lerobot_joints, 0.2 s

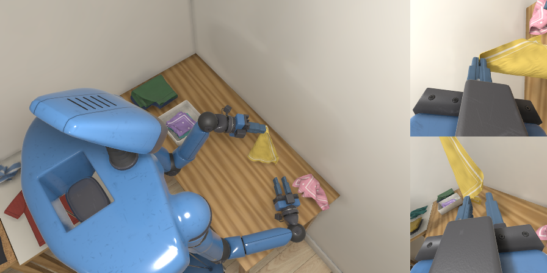R joints 24 6 86 94 -88 -76, 540 -178 1012, 44 90 7, 89 -42 -20, 28. L joints -24 17 136 10 -84 -95, 546 -28 1230, 78 -52 -34, -28 19 -94, 2. Torso joints 711. Base. Camera -26 -515 2378, 28 44 -85, 80 -60 -5
{"right_j1.pos": 24.2, "right_j2.pos": 6.5, "right_j3.pos": 86.3, "right_j4.pos": 93.7, "right_j5.pos": -88.0, "right_j6.pos": -75.9, "right_grip.pos": 29, "left_j1.pos": -23.6, "left_j2.pos": 17.1, "left_j3.pos": 136.2, "left_j4.pos": 9.6, "left_j5.pos": -83.7, "left_j6.pos": -94.8, "left_grip.pos": 2, "t1.pos": 711.4, "forward.pos": 0.0, "left.pos": 0.0, "turn_left.pos": 0.0}

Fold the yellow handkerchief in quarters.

{"right_j1.pos": 21.2, "right_j2.pos": 2.4, "right_j3.pos": 91.4, "right_j4.pos": 92.4, "right_j5.pos": -79.2, "right_j6.pos": -70.8, "right_grip.pos": 29, "left_j1.pos": -23.6, "left_j2.pos": 17.1, "left_j3.pos": 136.2, "left_j4.pos": 9.6, "left_j5.pos": -83.7, "left_j6.pos": -94.9, "left_grip.pos": 5, "t1.pos": 711.4, "forward.pos": 0.0, "left.pos": -0.1, "turn_left.pos": 0.0}
